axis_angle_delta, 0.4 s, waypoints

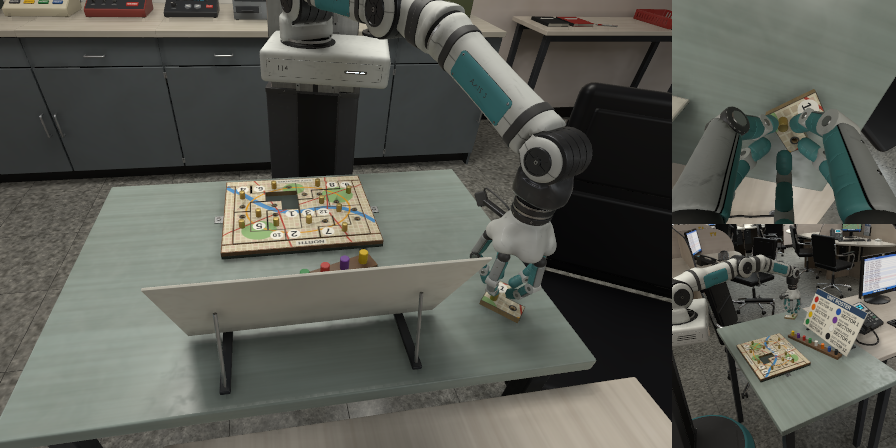R 674 421 57, 0 0 -100, 41 91 0, 31, tips 0 -23 146, 22 -7 147, 14 19 146, -13 19 147, -22 -7 147. Base. Camera 1196 141 568, -79 -3 -62, -7 100 4

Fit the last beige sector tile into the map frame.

position: 0.1 -0.2 0.0; rotation: 0.23 -0.22 -0.95 0.1; gripper: 3.1; thumb: 0.0 0.0 0.0; index: -0.1 0.0 0.0; middle: 0.0 0.0 0.0; ring: 0.0 0.0 0.0; little: -0.1 0.0 0.0
base: 0.0 0.0 0.0
